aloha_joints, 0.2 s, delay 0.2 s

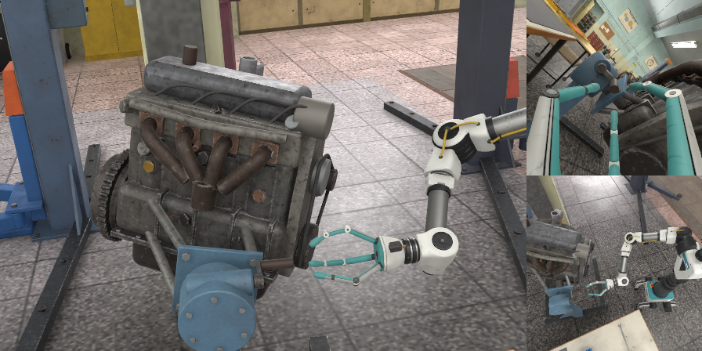R joints 79 17 -117 87 -32 -71 -166, 770 94 844, 98 22 0, 20 -92 34, 65, tips 0 -39 199, 34 19 199, -34 20 200. Torso joints 241. Camera 668 1348 1606, 15 -91 -40, -99 -14 -7
[1.372, 0.305, -2.034, 1.526, -0.564, -1.243, -2.901, 0.37, 0.000, -0.039, 0.199, 0.034, 0.019, 0.199, -0.034, 0.020, 0.200, 0.241]

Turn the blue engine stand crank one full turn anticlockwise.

[1.380, 0.320, -2.054, 1.583, -0.565, -1.292, -2.907, 0.37, 0.000, -0.039, 0.199, 0.034, 0.019, 0.199, -0.035, 0.020, 0.199, 0.239]
